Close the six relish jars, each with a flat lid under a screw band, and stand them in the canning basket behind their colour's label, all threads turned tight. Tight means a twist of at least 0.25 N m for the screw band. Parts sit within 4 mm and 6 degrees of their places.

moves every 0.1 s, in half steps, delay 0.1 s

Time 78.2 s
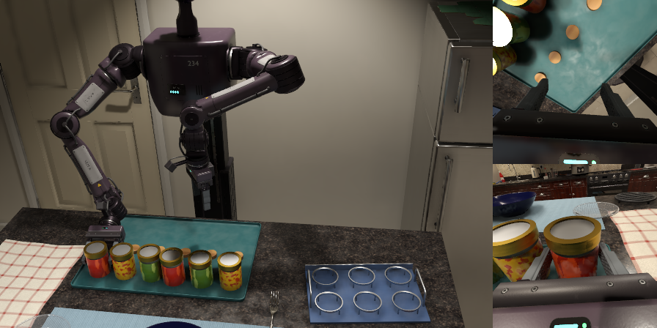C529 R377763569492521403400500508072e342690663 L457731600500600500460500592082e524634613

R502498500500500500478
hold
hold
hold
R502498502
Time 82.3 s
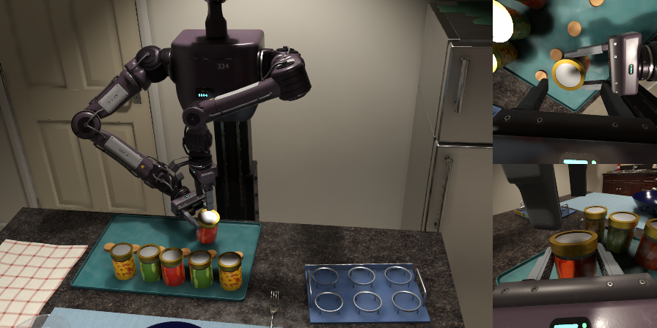C529 R468750595563521426424500435062e368687655 L466732598500600500460500591082e534634597

B514558500
B513555501
B511548501
B509540501
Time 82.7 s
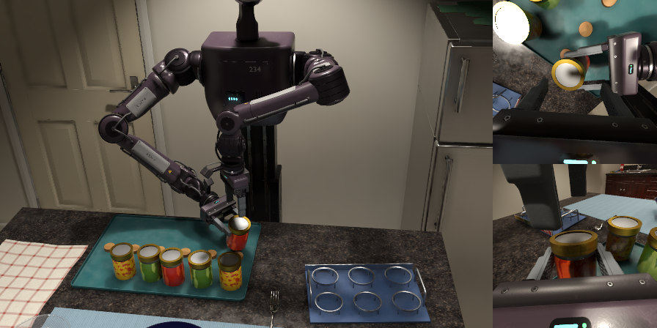C529 R491750586563521426424500435062e391687645 L489732588500600500460500591082e556634587

B507531500
B504520500
B502508500
hold
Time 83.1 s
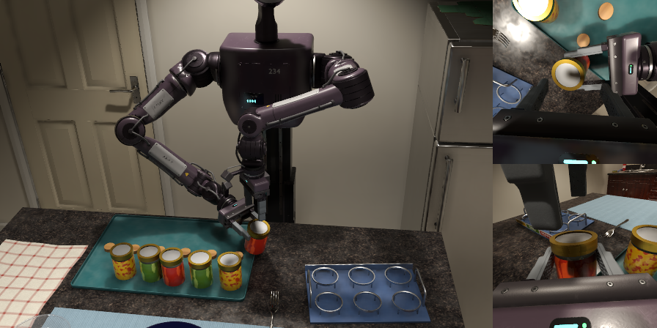C529 R501750582564521426424500435062e400687642 L499732584500600500459500591082e565634584

hold
hold
hold
hold
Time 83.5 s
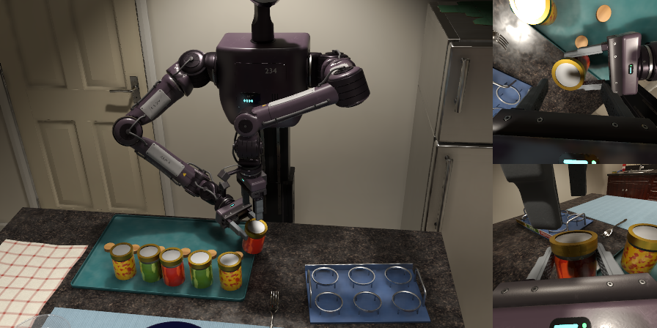C529 R499750583564521426424500435062e400687642 L497732585501600500460500591082e565634584

hold
hold
hold
L504512499507500505500
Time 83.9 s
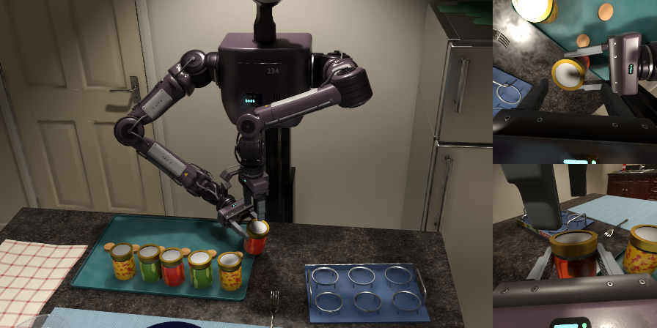C529 R500750582564521426424500435062e400687642 L498732585500600500459500591082e565634584

L510524492514500513500
L514532491517500516500
L512534492521500518500
L509534496519500516500
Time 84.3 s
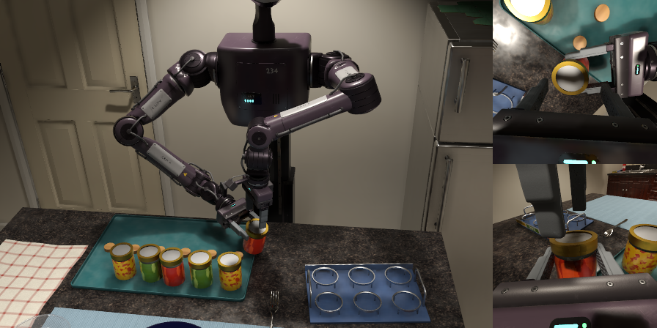C529 R500750582564521426424500435062e400687642 L499738583491599511460487591082e572639583

L504534499514500513500
L500532502507500507500
L499528506
L499518506
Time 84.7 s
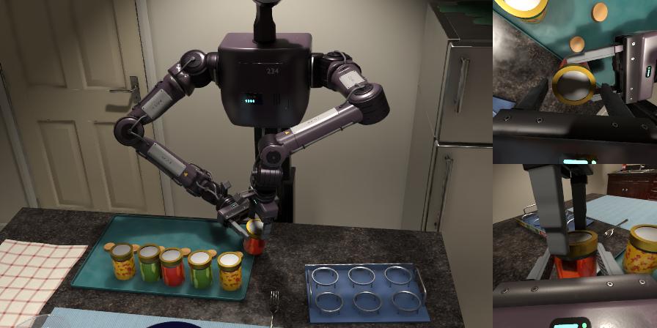C529 R500750582564521426424500435062e400687642 L499746582483597520462475589082e577647583

L501512504
L502506502
hold
hold
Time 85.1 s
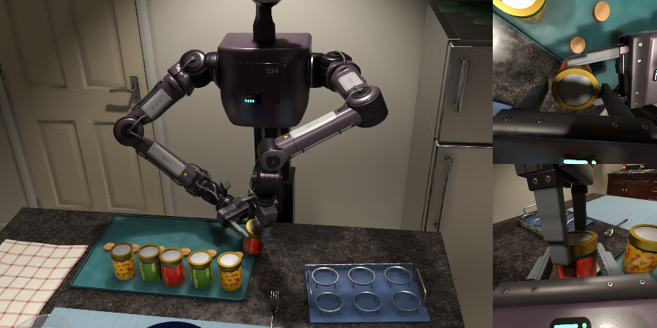C529 R500750582564521426424500435062e400687642 L499748583484597520462475589082e577648583

L502498502500500500474
hold
hold
hold
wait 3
